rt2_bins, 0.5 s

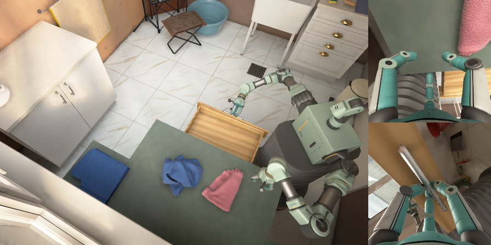R 361 -386 719, 60 72 -34, -77 42 -47, 0, tips 0 -7 147, 5 1 146, -4 2 146. L 404 156 908, 1 0 -100, 97 -26 1, 59, tips 0 37 147, 32 -18 147, -32 -19 146. Base. Camera 906 403 2183, -10 -48 -87, -98 21 0

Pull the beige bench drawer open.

0 132 131 129 128 128 128 240 128 106 140 149 140 146 108 140 145 128 128 128 128 128 128 149 128 128 128 128 128 128 128 128 128 128 128 128
